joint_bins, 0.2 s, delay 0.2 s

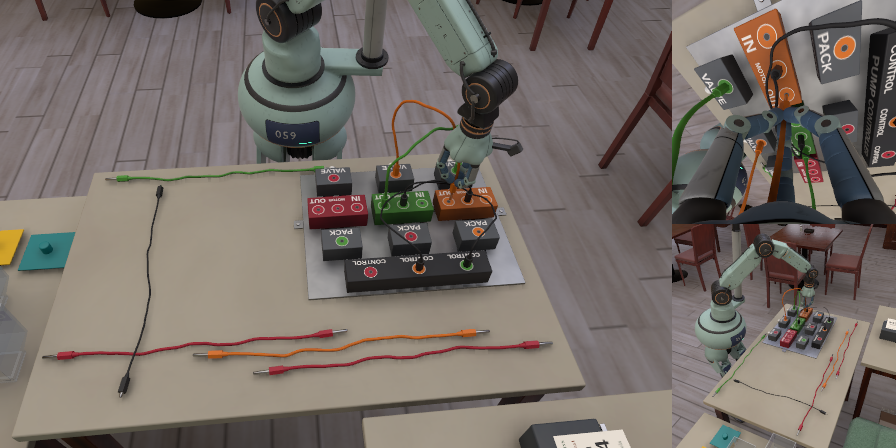R joints -46 35 91 -3 54 89, 347 388 126, -10 -2 -99, 75 -66 -6, 2, tips 0 -9 147, 8 3 146, -9 6 147. Torso joints 283. Base. Camera 1131 138 884, -65 -1 -76, -3 100 1

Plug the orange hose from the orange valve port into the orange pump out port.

128 128 129 128 127 128 17 128 128 128 128 128 128 128 128 128 128 128 128 128
